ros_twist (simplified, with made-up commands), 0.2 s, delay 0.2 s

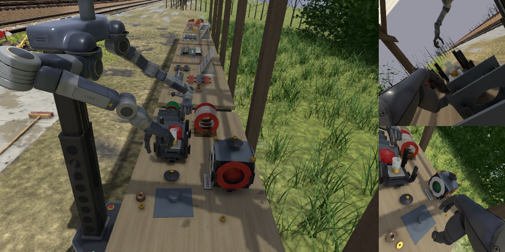R 365 -318 301, 0 -1 -100, 87 50 0, 58, tips 15 10 124, 24 83 125, 6 83 125, -10 40 66, -21 39 59. L 437 264 135, -7 -56 -83, 0 83 -56, 19, tips 15 -30 125, 24 -64 126, 7 -64 125, -10 -41 66, -21 -39 59. Base. Camera 480 -1100 841, 0 87 -48, 100 2 5

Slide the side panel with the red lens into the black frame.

right_twist: {linear: {x: 0.000, y: 0.000, z: 0.000}, angular: {x: 0.00, y: 0.00, z: 0.00}}
right_gripper: {position: 0.057}
right_thumb: {thumb_x: 0.000, thumb_y: 0.000, thumb_z: 0.000}
right_index: {index_x: 0.000, index_y: 0.000, index_z: 0.000}
right_middle: {middle_x: 0.000, middle_y: 0.000, middle_z: 0.000}
right_ring: {ring_x: 0.000, ring_y: 0.000, ring_z: 0.000}
right_little: {little_x: 0.000, little_y: 0.000, little_z: 0.000}
left_twist: {linear: {x: 0.000, y: -0.016, z: -0.024}, angular: {x: 0.00, y: 0.00, z: 0.00}}
left_gripper: {position: 0.019}
left_thumb: {thumb_x: 0.000, thumb_y: 0.000, thumb_z: 0.000}
left_index: {index_x: 0.000, index_y: 0.000, index_z: 0.000}
left_middle: {middle_x: 0.000, middle_y: 0.000, middle_z: 0.000}
left_ring: {ring_x: 0.000, ring_y: 0.000, ring_z: 0.000}
left_little: {little_x: 0.000, little_y: 0.000, little_z: 0.000}
cmd_vel: {linear: {x: 0.000, y: 0.000}, angular: {z: 0.00}}
